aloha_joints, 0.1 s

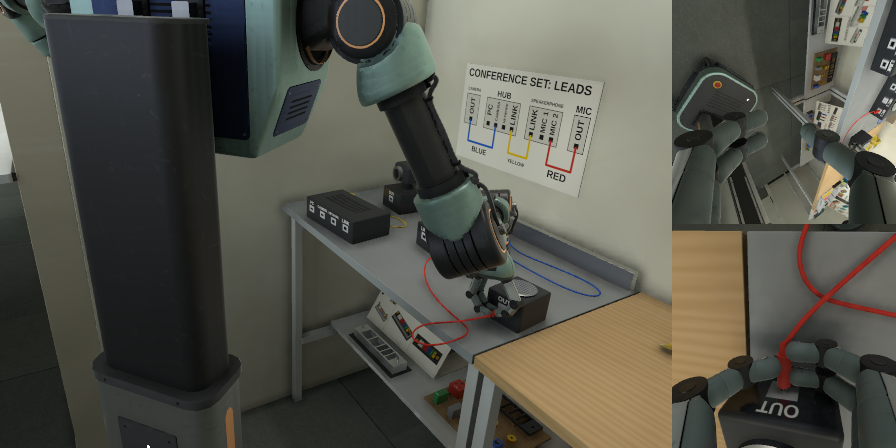R joints -4 28 89 18 -93 -57, 363 -448 31, -14 -17 -98, 53 82 -22, 4, tips 0 -11 128, 12 9 130, -12 11 130. L joints -55 112 107 164 -26 89, 374 348 178, 13 -57 -81, 59 -62 52, 30, tips 0 24 146, 12 -23 147, -12 -23 147. Torso joints 896. Base. Camera -600 -440 608, 87 32 -39, 36 -93 3
[-0.965, 1.951, 1.860, 2.856, -0.452, 1.548, 0.23, 0.000, 0.024, 0.146, 0.012, -0.023, 0.147, -0.012, -0.023, 0.147, -0.064, 0.497, 1.545, 0.322, -1.620, -1.003, 0.03, 0.000, -0.011, 0.128, 0.012, 0.009, 0.130, -0.012, 0.011, 0.130, 0.896, 0.000, 0.000, 0.000]

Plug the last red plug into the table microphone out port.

[-0.965, 1.951, 1.863, 2.856, -0.449, 1.549, 0.24, 0.000, 0.024, 0.146, 0.012, -0.023, 0.147, -0.012, -0.023, 0.147, 0.015, 0.370, 1.473, 0.026, -1.721, -1.043, 0.00, 0.000, 0.001, 0.120, 0.012, -0.002, 0.124, -0.012, -0.001, 0.124, 0.896, 0.000, 0.000, 0.001]
